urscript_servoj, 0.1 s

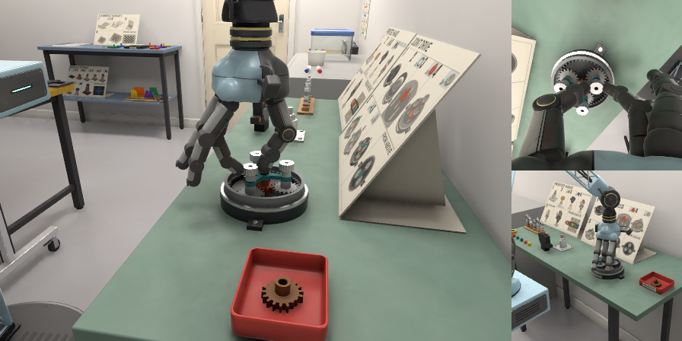R joints -46 43 -55 118 49 46 122, 627 14 88, 0 -1 -100, -94 -33 1, 20, tips 0 -24 176, 30 94 176, 0 20 178, -30 105 172. Torso joints 472. Camera 681 -533 313, -7 91 -40, 100 8 1
servoj([-0.8043, 0.7539, -0.9613, 2.0547, 0.8545, 0.8034, 2.1224])
rq_move(221)
set_thumb([0.000, -0.024, 0.176])
set_index([0.030, 0.094, 0.176])
set_middle([0.000, 0.020, 0.178])
set_ring([-0.030, 0.105, 0.172])
set_torso([0.472])

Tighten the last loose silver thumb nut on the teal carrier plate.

servoj([-0.7924, 0.7441, -0.9470, 2.0522, 0.8426, 0.8049, 2.0782])
rq_move(220)
set_thumb([0.000, -0.024, 0.175])
set_ring([-0.030, 0.106, 0.171])
